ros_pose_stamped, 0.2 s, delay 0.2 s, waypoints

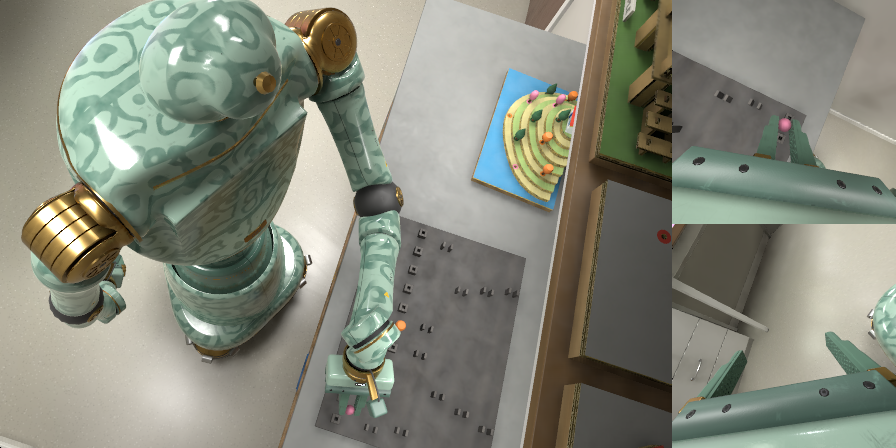R -215 -260 529, -81 25 -53, 53 71 -47, 110. L 513 -114 938, 32 -40 -86, -78 -63 1, 16. Base. Camera 425 -224 1945, -16 32 -93, 73 68 11
right_pose: {position: {x: -0.2149, y: -0.2599, z: 0.5293}, orientation: {x: -0.375, y: -0.790, z: 0.068, w: 0.479}}
right_gripper: {position: 0.1100}
left_pose: {position: {x: 0.5127, y: -0.1143, z: 0.9382}, orientation: {x: 0.871, y: -0.413, z: 0.237, w: 0.118}}
left_gripper: {position: 0.0163}
base: {forward: 0.0000, left: 0.0000, turn_left: 0.000}

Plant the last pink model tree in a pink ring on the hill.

right_pose: {position: {x: -0.2148, y: -0.2598, z: 0.5293}, orientation: {x: -0.376, y: -0.790, z: 0.068, w: 0.479}}
left_pose: {position: {x: 0.5219, y: -0.0034, z: 0.9434}, orientation: {x: 0.920, y: -0.278, z: 0.257, w: 0.101}}
left_gripper: {position: 0.0138}
base: {forward: 0.0003, left: -0.0004, turn_left: 0.000}
